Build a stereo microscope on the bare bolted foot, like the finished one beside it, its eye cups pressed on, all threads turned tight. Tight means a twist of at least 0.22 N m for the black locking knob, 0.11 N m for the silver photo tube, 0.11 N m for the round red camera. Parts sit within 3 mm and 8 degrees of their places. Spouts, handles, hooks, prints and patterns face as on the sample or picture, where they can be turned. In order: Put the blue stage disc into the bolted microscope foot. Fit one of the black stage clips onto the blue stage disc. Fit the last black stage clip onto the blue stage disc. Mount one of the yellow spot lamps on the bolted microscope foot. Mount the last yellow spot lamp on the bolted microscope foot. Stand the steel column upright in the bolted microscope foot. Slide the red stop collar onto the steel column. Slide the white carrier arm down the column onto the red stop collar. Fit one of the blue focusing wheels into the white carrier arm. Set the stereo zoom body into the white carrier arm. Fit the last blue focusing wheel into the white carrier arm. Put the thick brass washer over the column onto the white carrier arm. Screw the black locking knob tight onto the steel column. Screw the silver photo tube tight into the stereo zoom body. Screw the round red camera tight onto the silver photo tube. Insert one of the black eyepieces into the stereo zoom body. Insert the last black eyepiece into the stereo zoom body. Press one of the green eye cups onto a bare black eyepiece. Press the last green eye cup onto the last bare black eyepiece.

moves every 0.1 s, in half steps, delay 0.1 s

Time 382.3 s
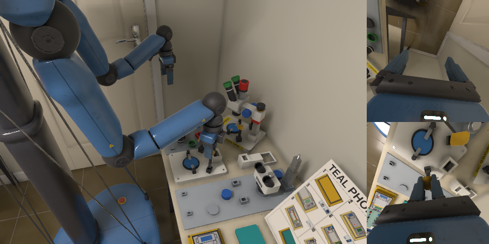C541 R521673403500600500548500588020e450631369 L474664524500600500464500593094e415630476

R499504499
R499510496
R499512496
R499510499
R500510500
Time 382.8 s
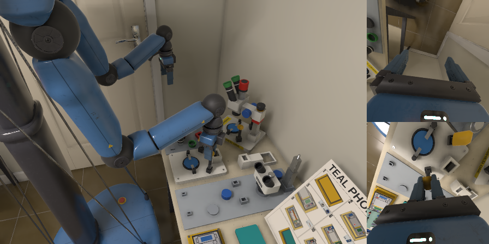C541 R521675402500600500548500588020e450631368 L474664524500600500464500593094e415630476

R500510500
hold
R500504500
hold
hold
R500510500
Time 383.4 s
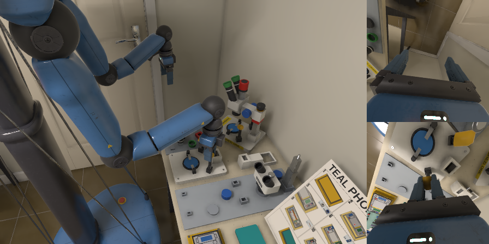C541 R521676402500600500548500588020e450631368 L474664524500600500464500593094e414630476

R500518500
R499520499
R500518497
R501518499
R500518500
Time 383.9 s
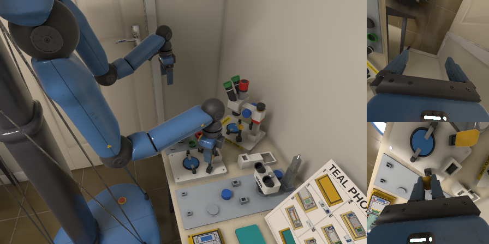C541 R521679402500600500548500588020e449631368 L474664524500600500464500593094e414630476

R500518500
R499520499
R499526499
R500530497
hold
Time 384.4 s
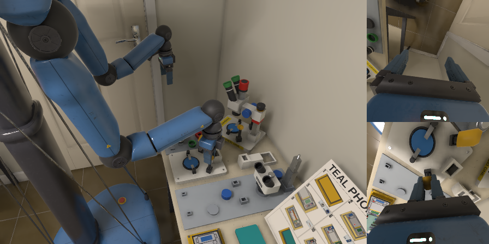C541 R521680403501600500548500588020e449631368 L473664524500600500464500593094e414630476

hold
hold
R500522497
R500514497
R499506499
R499498499
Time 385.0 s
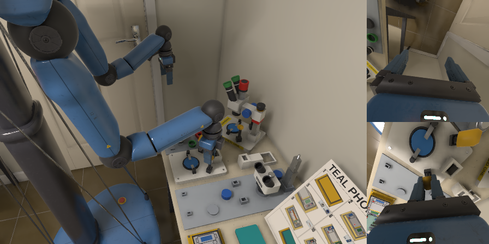C541 R521680402500600500548500588020e449631368 L474664524500600500464500593094e415630476

hold
hold
hold
hold
R500498500500498500510
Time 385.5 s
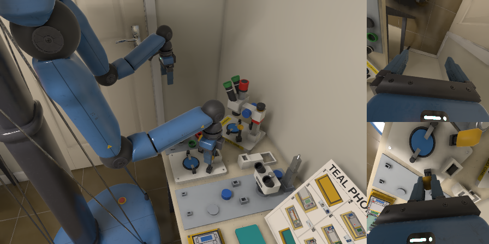C541 R521680402500600500548500588020e449631368 L474664524500600500464500593094e415630477

hold
hold
hold
hold
hold
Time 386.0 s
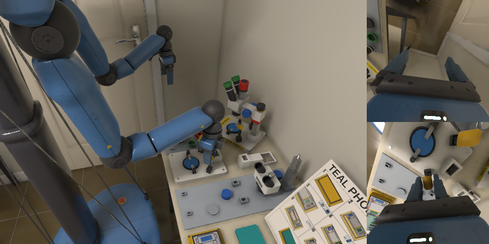C541 R521680402500600500547500588030e449631368 L474664524500600500464500593094e415630476

hold
hold
R499478499
R501454499
R507438499501498496500
R513430496503494492507
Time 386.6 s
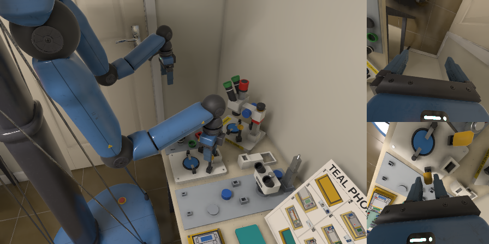C541 R521671402502600501546499589030e450631369 L474664524500600500464500593094e415630476

R537426489504488484500
R565426480504482476500
R584436473503474472500
R596448469500468469500
R602458469497464466500
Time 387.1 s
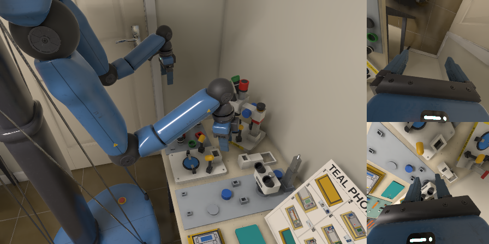C541 R539653396523597507526487596037e457630369 L474664524500600500464500593094e415630476

R603462468493462465500
R605468467492460466500
R605476469490462470500
R606486471487468476500
R603498474489474483500
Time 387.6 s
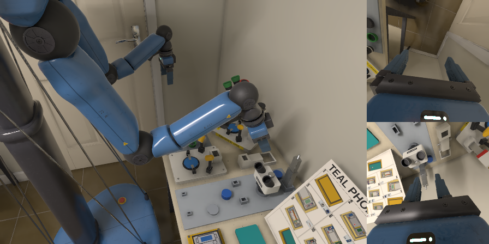C541 R568645388546588511488494599037e469626368 L474664524500600500464500593094e415630476

R592516482492482491500
R575534490493488496500
R551538497496492499500
R525532503499496499500
R508520503
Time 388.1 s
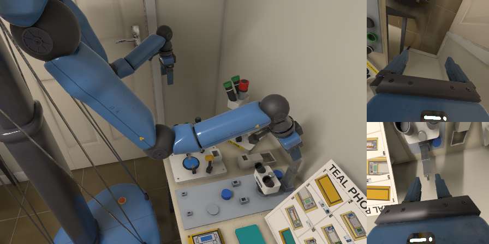C541 R586653385549587512476500597037e481620368 L474664524500600500464500593094e415630476

R501506501500500500500
hold
R499500501
hold
hold
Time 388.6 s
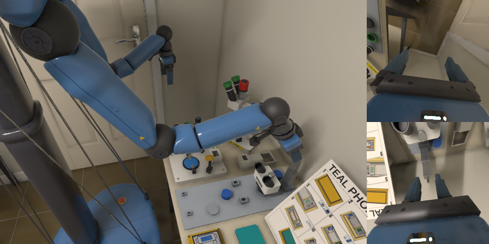C541 R587654385549587512476500597037e481620368 L474664524500600500464500593094e415630476

hold
R507516501500502500500
R516534501
R523544503500502500500
R525546506
R521538507
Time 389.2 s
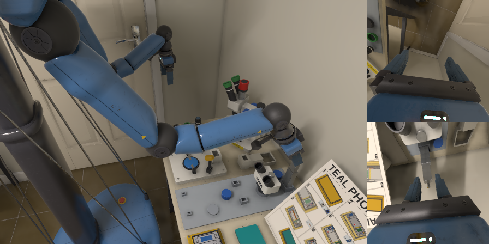C541 R590661386549587511478500597037e484618368 L474664524500600500464500593094e415630476

R516528504
R507514501
hold
hold
R499500499500500500463
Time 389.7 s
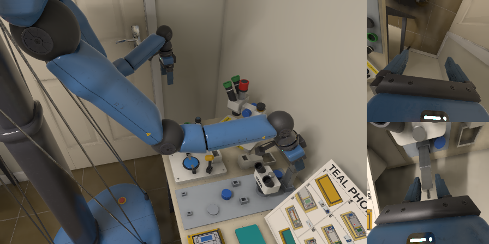C541 R593666387549586511477500597037e486617369 L474664524500600500464500593094e415630476

hold
hold
hold
hold
hold
hold
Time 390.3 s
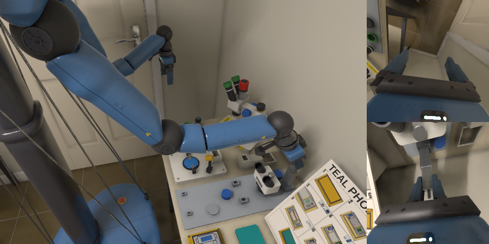C541 R593666386549586511478500597024e485617369 L474664524500600500464500593094e415630476

hold
R499478501
R499454501
R499432501
R493418504
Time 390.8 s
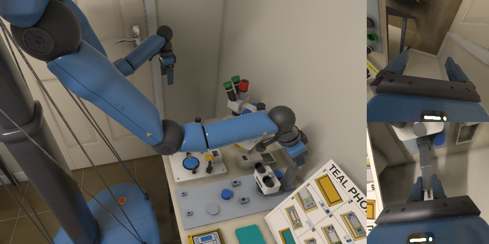C541 R593658387549587511477500597024e486617369 L474664524500600500464500593094e415630476

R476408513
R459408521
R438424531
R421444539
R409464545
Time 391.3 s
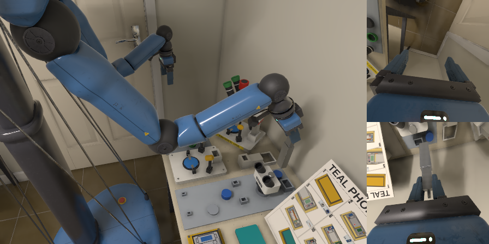C541 R580637393549587511478500597024e480620371 L474664524500600500464500593094e415630476

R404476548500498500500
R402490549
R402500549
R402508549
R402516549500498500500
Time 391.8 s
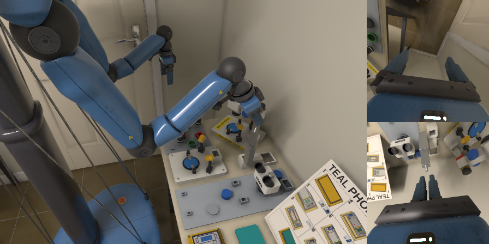C541 R553634407549586512477500597000e463627374 L474664524500600500464500593094e415630476

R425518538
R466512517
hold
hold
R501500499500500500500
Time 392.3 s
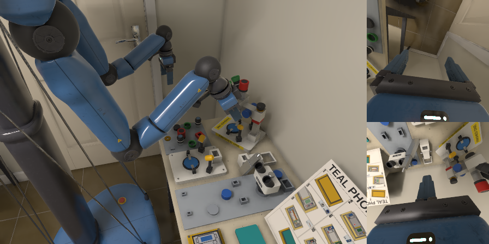C541 R544637412549586512476500597000e456630373 L474664524500600500464500593094e415630476

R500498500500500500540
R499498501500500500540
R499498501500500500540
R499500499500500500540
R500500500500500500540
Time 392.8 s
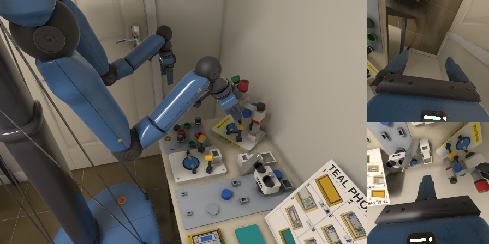C541 R544636412549586512476500597011e456630373 L474664524500600500464500593094e414630476

R500500500500500500540
R500500500500500500540
R499500499500500500540
R499500499500500500526
R500498500
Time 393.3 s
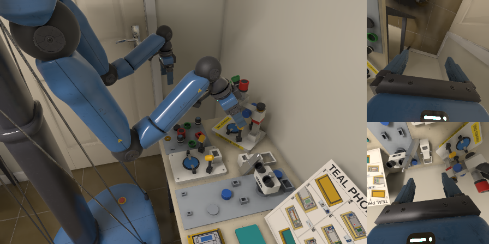C541 R544637412549586512476500597075e456630373 L474664524500600500464500593094e415630476

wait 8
R499500499
hold
hold
R507510482503498500460
R517522460508496503460
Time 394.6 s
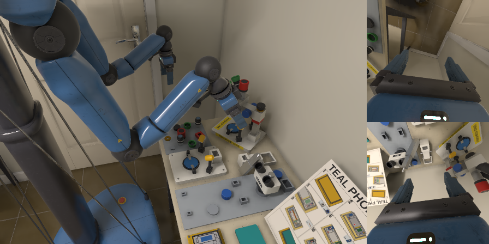C541 R544637411549586512476500597080e455630372 L474664524500600500464500593094e415630476

R524530439517490506460
R526534424524484507460
R527538417530480510500
R529538421531480511500
R530542439525484509500
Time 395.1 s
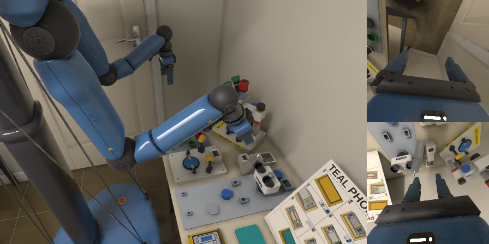C541 R551646392539584536464478591036e456630363 L474664524500600500464500593094e415630476

R528546463517490506500
R521540490508496503500
R513532510504498501500
R506518511
hold
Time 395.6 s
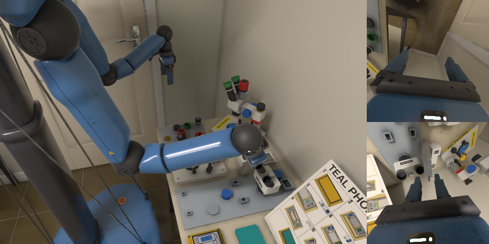C541 R557657387533581549459465584034e460629361 L474664524500600500464500593094e415630476

hold
hold
hold
R506512509500502500500
R511524517499504501500
R514528520499504501500
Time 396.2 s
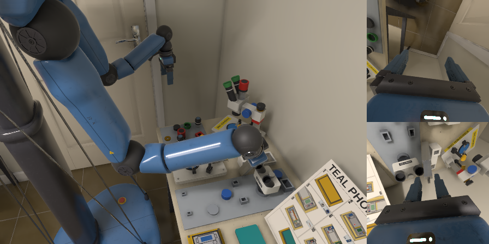C541 R557659388533581549460466585034e460629361 L474664524500600500464500593094e415630476

R513528518
R508524514
R506518511
R504510507
hold
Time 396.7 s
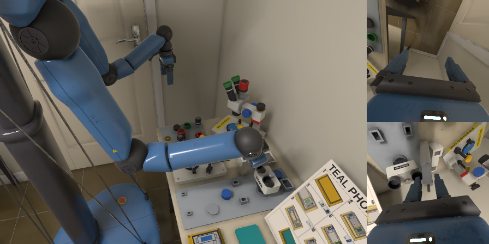C541 R560666393534581548461466585034e461629362 L474664524500600500464500593094e415630476

hold
R499500499500500500466
hold
hold
hold
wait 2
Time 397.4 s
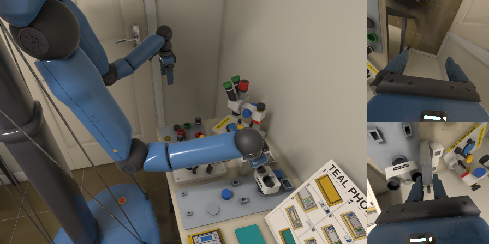C541 R560666393534581548461466585024e461629362 L474664524500600500464500593094e415630476

hold
hold
R492478497
R484456493
R480442491
R476438496499502499500
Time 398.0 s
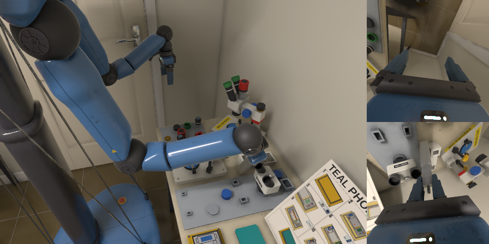C541 R558658391534581547461466586024e460629362 L474664524500600500464500593094e415630476

R462438513494504497500
R448446535487506496500
R439462555479512493500
R433474569473514490500
R433482572473514490500
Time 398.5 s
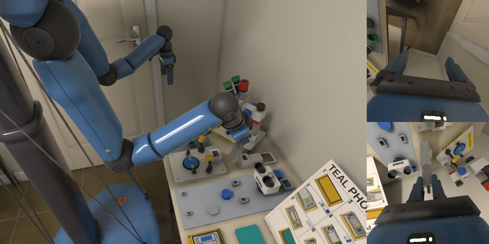C541 R543646402542586530468484593024e450631366 L474664524500600500464500593094e415630476

R435488570476514490500
R443498565483512494500
R453506552489508497500
R472518531
R489524514499500499500
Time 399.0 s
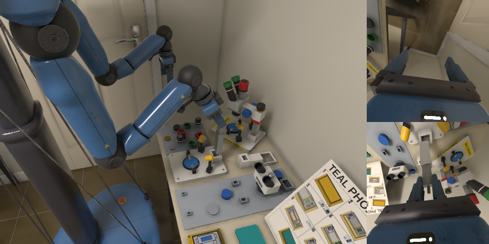C541 R529647417548587512476500597024e444632368 L474664524500600500464500593094e415630476

R497516503
hold
hold
R499498501
hold
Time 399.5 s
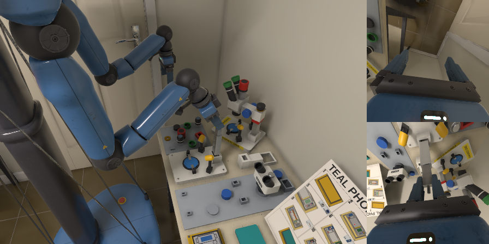C541 R529649418549586512476500597024e443632367 L474664524500600500464500593094e415630476

hold
hold
R500506500
R499512501499500501500
R499514501
R499512501
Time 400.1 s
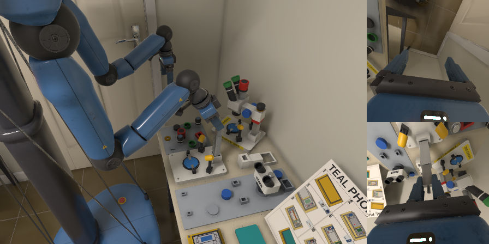C541 R529651418548587511476501597024e442632367 L474664524500600500464500593094e415630476

R499508499
hold
hold
hold
R499510501
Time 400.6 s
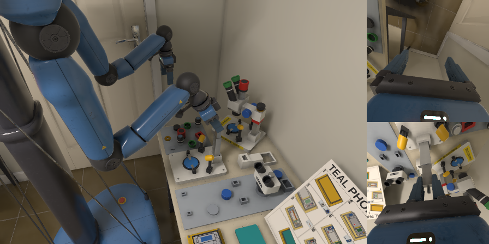C541 R529653418548587511476501597024e442632367 L474664524500600500464500593094e415630476

R499522501
R500524500
R499520499
R499516499
R499512499
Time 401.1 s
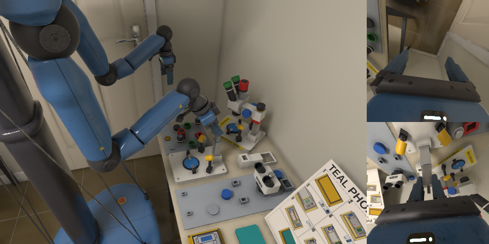C541 R529659418548587511476501597024e440632365 L474664524500600500464500593094e415630476

R500506500
hold
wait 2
R500502500500500500510
R500502500500500500508
hold
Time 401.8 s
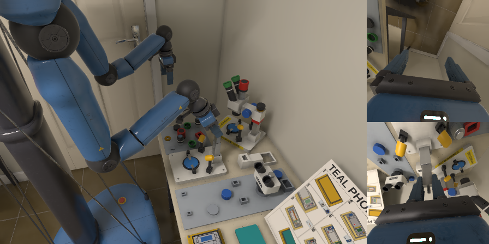C541 R529660418548587511476501597025e440632365 L474664524500600500464500593094e414630476

hold
hold
hold
hold
hold
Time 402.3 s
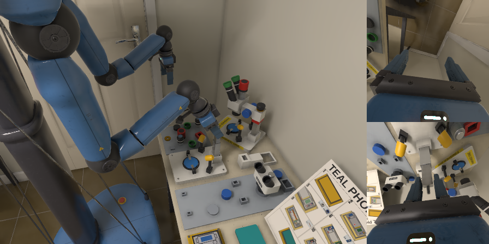C541 R529660418548587511476501597032e440632365 L474664524500600500464500593094e415630476

hold
hold
hold
hold
R490484499 L509506483500504500460
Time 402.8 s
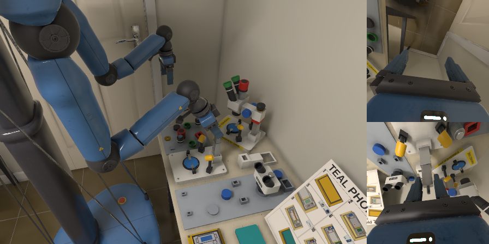C541 R529660418548587511476501597032e440632365 L474664524500600500464500593094e415630476

R480466494 L520512463500510500460
R476456493 L533514445500518500460
R475454491 L541516431500524500460
R480464480 L546516421500530500470
R489480466499500504500 L547514417500538500500
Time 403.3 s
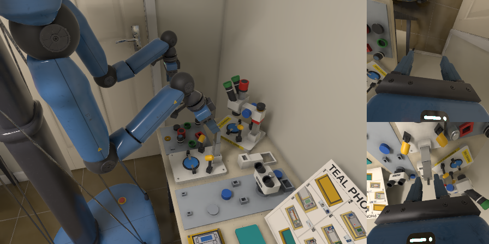C541 R524650416549587511476501597032e438633364 L482668511500600500479500598054e415630472

R499498445497498508500 L548514415499548499500
R506512426496494510500 L548512415499554499500
R510520414494492514500 L550510414499558499500
R510524408496492518500 L550510417499562499500
R510526408494492520500 L548510418500562500500
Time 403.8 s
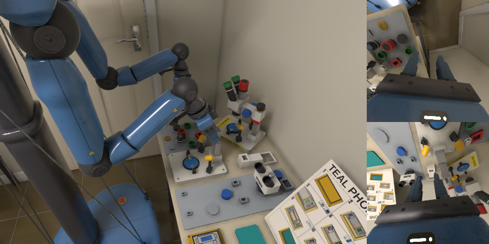C541 R524651400541591510472501596032e436633362 L494671489500600500522500597045e419630468

R512526410493490518500 L550514417500560500500
R510522417494492514500 L550518417499556499500
R510518425497496508500 L547524420499550499500
R507512445497498506500 L543536424499542499500
R503508463499498504500 L540548432499534499500
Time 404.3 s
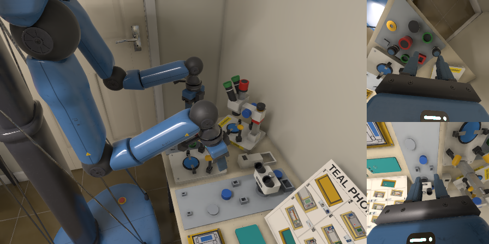C541 R527658376526596510465500594032e438633362 L508676466500600500571500571045e428627463

R501504482 L528560452500526500500
L517564472500518500500
L506554489499510499500
L501536499499504499500
L499518501
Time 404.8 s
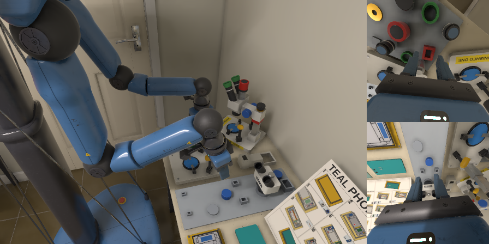C541 R527659372524597510464500593032e439633362 L514692454500600500585500552045e435624460

L500504500
hold
hold
hold
L500512500
L503524500
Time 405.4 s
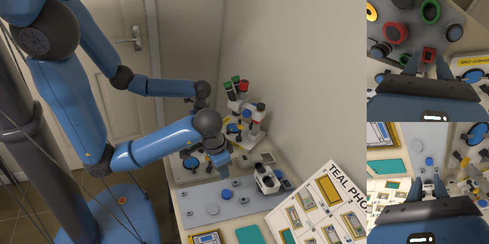C541 R527659372524597509464500593032e439633362 L515694455500600500585500553045e436624460

L503526500
L500524500
L499514499
hold
L500498500
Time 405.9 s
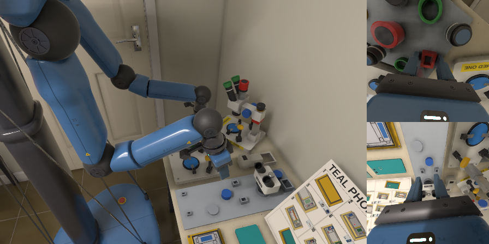C541 R527659372524597509464500593032e439633362 L515700454500600500585500553045e437623459

L499498501500502500460
L500500500500502500460
L500500500500500500460
hold
L500500500500500500464
